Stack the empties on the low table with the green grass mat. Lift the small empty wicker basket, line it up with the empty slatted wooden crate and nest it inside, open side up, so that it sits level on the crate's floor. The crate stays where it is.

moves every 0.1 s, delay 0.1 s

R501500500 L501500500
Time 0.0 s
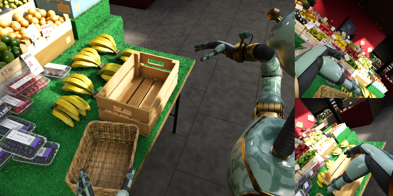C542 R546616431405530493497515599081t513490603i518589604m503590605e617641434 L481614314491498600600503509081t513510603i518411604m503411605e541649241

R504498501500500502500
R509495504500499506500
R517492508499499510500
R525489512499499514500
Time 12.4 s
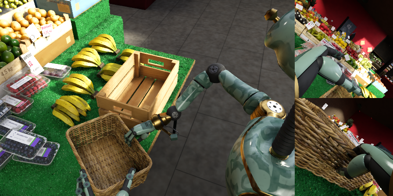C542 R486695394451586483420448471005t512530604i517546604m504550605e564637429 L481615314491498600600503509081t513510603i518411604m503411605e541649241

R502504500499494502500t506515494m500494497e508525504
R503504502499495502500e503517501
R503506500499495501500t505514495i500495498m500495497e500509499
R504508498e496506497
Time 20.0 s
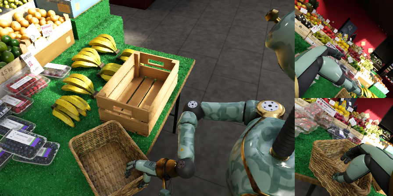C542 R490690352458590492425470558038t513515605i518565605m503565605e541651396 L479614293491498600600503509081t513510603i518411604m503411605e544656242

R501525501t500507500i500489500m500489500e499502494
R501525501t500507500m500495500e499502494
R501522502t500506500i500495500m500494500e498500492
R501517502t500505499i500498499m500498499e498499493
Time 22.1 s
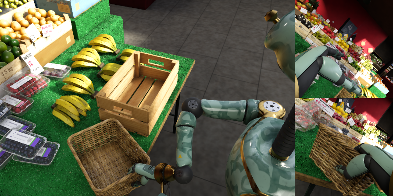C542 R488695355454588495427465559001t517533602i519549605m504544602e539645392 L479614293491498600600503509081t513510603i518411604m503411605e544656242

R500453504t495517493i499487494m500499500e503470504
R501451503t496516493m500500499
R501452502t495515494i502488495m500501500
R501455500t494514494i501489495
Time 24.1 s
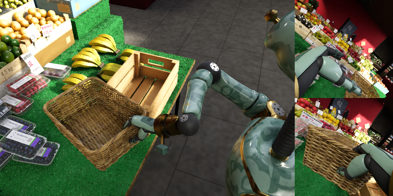C542 R487645363453588500432464564004t511531603i517548604m503546603e548614399 L479614293491498600600503509081t513510603i518411604m503411605e544656242

R500488545501515501500e507500515
R500492547501516501500e505503513
R501496547501518501500e505501510
R501498547501519502500e506496506
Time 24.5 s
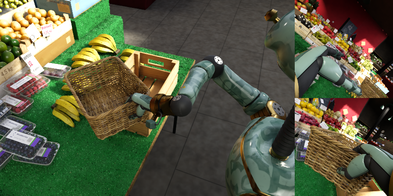C542 R487641383454588510448464577004t511531603i517548604m503546603e552613406 L479614293491498600600503509081t513510603i518411604m503411605e544656242

R500499547502519502500
R500498547502520501500t502518492
R500499547502520501500
R500499547502519501500
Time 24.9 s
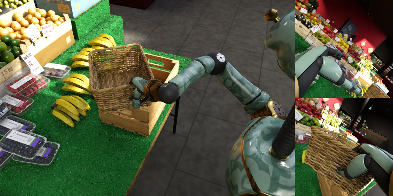C542 R486641405459588523473464589004t512531603i517548604m503546603e554612410 L479614293491498600600503509081t513510603i518411604m503411605e544656242

R500499547502519501500
R500499547502518501500
R500500547502517501500e491511498
R500501544502515501500t501519492e490513497
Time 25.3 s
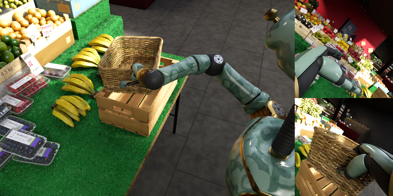C542 R486641426466588533498464593004t513531603i517548604m503546603e554614411 L479614293491498600600503509081t513510603i518411604m503411605e544656242

R500502541502512500500
R500503534502509500500
R500503527502506501500
R501505518502504500500
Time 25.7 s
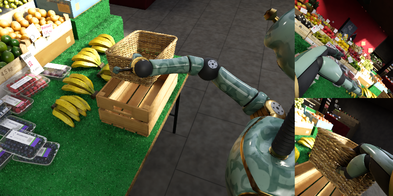C542 R485642443472588538515465593004t514531603i517549604m503545603e551618410 L479614293491499600600503509081t513510603i518411604m503411605e544656242

R502505511
R502503505502500500500
hold
R502499500502500499500
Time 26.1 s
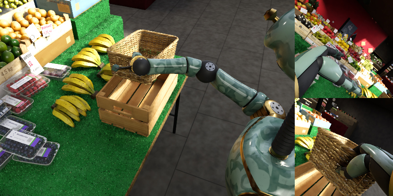C542 R485644447473588539517465592004t514531603i517549604m503545602e550620410 L479614293491498600600503509081t513510603i518411604m503411605e544656242

hold
Rt499520491i500489496
R503500500
hold
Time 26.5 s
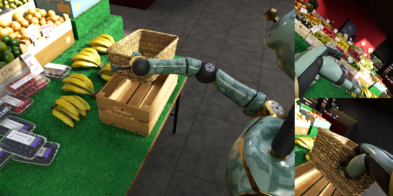C542 R485644447474588539517464592004t514531603i518549604m503545602e549621409 L479614293491498600600503509081t513510603i518411604m503411605e544656242

R503502500502499499500
R503507500502497499500
R502511500502495500500
R502512501501495500500
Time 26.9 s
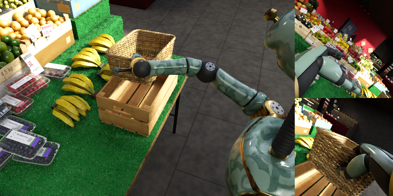C542 R485647447473588539514463592004t514531603i518549604m503545603e550621411 L479614293491498600600503509081t513510603i518411604m503411605e544656242

R503509501501496500500
R503504500t499519492i499490497m500499500
hold
R502499499
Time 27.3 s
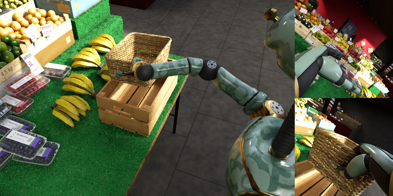C542 R485650448471588538510464593004t514531603i518549605m503545603e552622414 L479614293491498600600503509081t513510603i518411604m503411605e544656242

Rt499518492
R502501500t498516494i500492497m501500500
R502505501501501499500
R502511501501502499500t498515494m500501500
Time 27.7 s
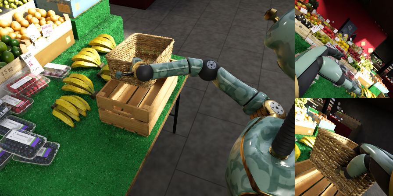C542 R485651447471588538510464593004t513530604i517549605m504545603e552622414 L479614293491498600600503509081t513510603i518411604m503411605e544656242

R502518500502502500500i500493497
R502523500e495516501
R502528500t499517493m500499500
R503530500t499518492i499491497m500498499
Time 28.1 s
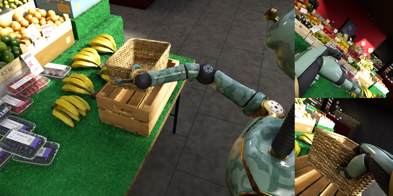C542 R484660448472588539512463592005t513530604i518549605m503546603e551626414 L479614293491498600600503509081t513510603i518411604m503411605e544656242

R503531500t499519491
R503531500
R502530500i500490496
R502529500
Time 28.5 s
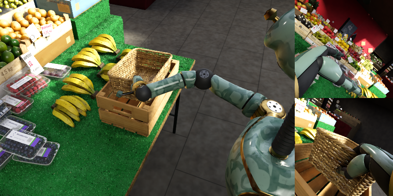C542 R484674448472588539512463592004t513531603i517549605m503546603e550632415 L479614293491498600600503509081t513510603i518411604m503411605e544656242

R502529499
R503527500t500520492
R503523500t500520491
R502519500499499500500
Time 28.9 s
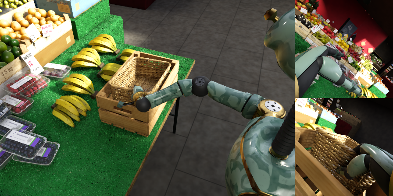C542 R484687448472588539512463592004t513531603i518549605m503545603e548639414 L479614293491498600600503509081t513510603i518411604m503411605e544656242

R502515501496498500500e501511500
R503513501491497499500e505509505
R503512502487495499500
R503514503485494500500t499518492
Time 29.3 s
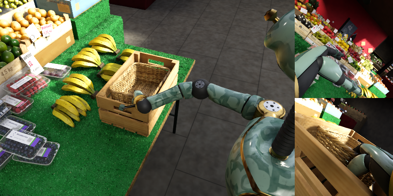C542 R484694447471592528508474596003t513532603i518550605m503546603e549643415 L479614293491498600600503509081t513510603i518411604m503411605e544656242

R502515504484494500500
R502516505484494500500
R501517506485494500500 L500500504
R500514506489495501500t502517493i499488495
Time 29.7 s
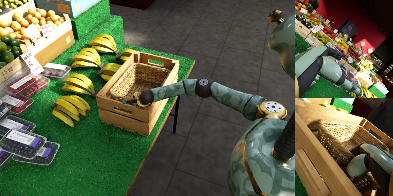C542 R485699447471596502501498600003t513532603i518549605m503546603e552644419 L479614292491498600600503509081t513510603i518411604m503411605e544656242

R500509504
R499506504499498502500
hold
R500506503
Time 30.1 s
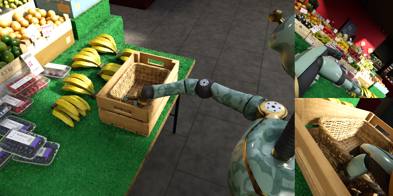C542 R485700447471596495498505600004t514531603i517549604m503546603e552645419 L479614292491498600600503509081t513510603i518411604m503411605e544656242

hold
Rt501518492i500488495
R500505503499499503500t500510497i500494498
R500503503t501500500i500499500m500499500
R500499503t500498500i500501500m500501500 L501499503
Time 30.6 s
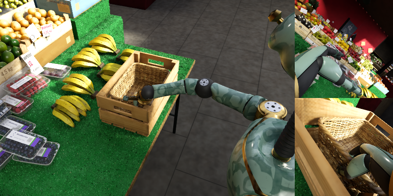C542 R485700447471596494498506600004t514531603i517549604m503546603e553645419 L479614292491498600600503509081t513510603i518411604m503411605e544656242

R499492501t500497500i500502500m500503500
R499481499501499502500t499497500i500503500m500504500
R501469497503500501500t499492500i500508500m500509501
R503459495507501501500t499491500i500507500m500509501
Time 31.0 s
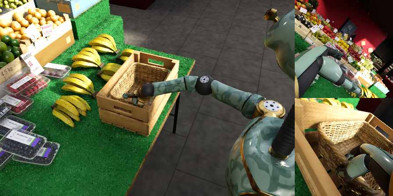C542 R484697448470595494498506600010t514527604i517552605m503549603e554642421 L478614294491499600600503509081t513510603i518411604m503411605e544656242

R504453495510503500500t499492500m500508501
R507451496511504500500t499496500m500505501e502479498
R512452494512504500500t500499501i501501501e505479500
R517457493511503500500e507480502
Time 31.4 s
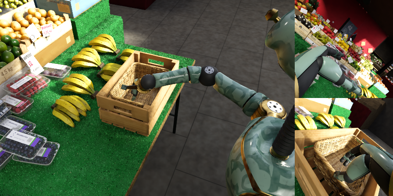C542 R485677446470595508501492600027t513519604i517558605m503558604e555632421 L479614293491498600600503509081t513510603i518411604m503411605e544656242

R519465492509503500500
R519475492507503500500
R515484494506502500500
R510491497
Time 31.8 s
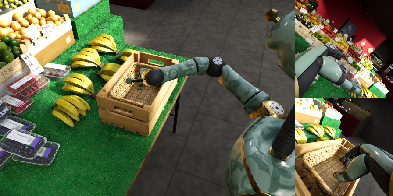C542 R493661443470592523506478597028t513519605i518559606m503559605e560624423 L479614293491498600600503509081t513510603i518411604m503411605e544656242

hold
R502500500500500500500
hold
L502500500
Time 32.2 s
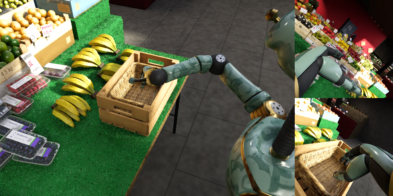C542 R495658443470592526507475596028t513519605i518559606m503559605e561622423 L479614293491498600600503509081t513510603i518411604m503411605e544656242

hold
hold
hold
hold
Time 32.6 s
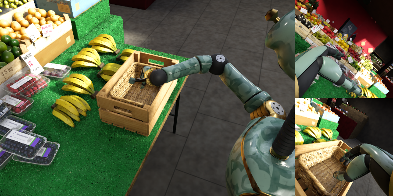C542 R495658443470592526507475596028t513519605i518559606m503559605e561622423 L479614293491498600600503509081t513510603i518411604m503411605e544656242

hold
hold
hold
hold
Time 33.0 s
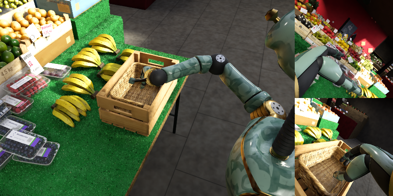C542 R495659443470592526507475596028t513519605i518559606m503559605e561622423 L479614293491498600600503509081t513510603i518411604m503411605e544656242

done
